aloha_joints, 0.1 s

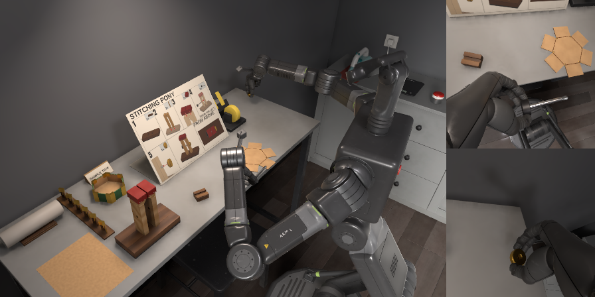R joints 82 43 -75 51 51 -73 60, 644 -480 65, -1 5 -100, 65 -75 -4, 24, tips 15 26 124, 24 64 125, 6 65 125, -10 41 57, -21 40 52. L joints 44 48 -32 124 84 -94 73, 337 130 98, -51 -51 -69, -84 9 54, 23, tips 15 -26 124, 24 -65 126, 6 -63 125, -10 -43 56, -22 -42 51. Torso joints 359. Base. Camera -65 1020 1000, 39 -68 -61, -86 -50 0
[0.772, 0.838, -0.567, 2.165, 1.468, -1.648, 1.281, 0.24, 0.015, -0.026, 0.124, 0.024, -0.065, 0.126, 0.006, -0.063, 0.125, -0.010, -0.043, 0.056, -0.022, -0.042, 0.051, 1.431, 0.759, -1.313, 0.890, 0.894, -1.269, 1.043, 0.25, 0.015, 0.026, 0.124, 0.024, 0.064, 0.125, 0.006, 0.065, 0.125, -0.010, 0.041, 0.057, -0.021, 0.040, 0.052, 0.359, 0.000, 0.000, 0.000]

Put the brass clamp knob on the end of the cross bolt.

[0.771, 0.839, -0.566, 2.166, 1.468, -1.647, 1.281, 0.08, 0.018, -0.048, 0.118, 0.021, -0.050, 0.121, 0.006, -0.056, 0.123, -0.010, -0.044, 0.055, -0.021, -0.041, 0.052, 1.406, 0.841, -1.241, 1.061, 1.008, -1.356, 1.102, 0.09, 0.017, 0.048, 0.117, 0.022, 0.053, 0.122, 0.006, 0.054, 0.121, -0.011, 0.042, 0.057, -0.021, 0.041, 0.052, 0.359, 0.000, 0.000, 0.000]
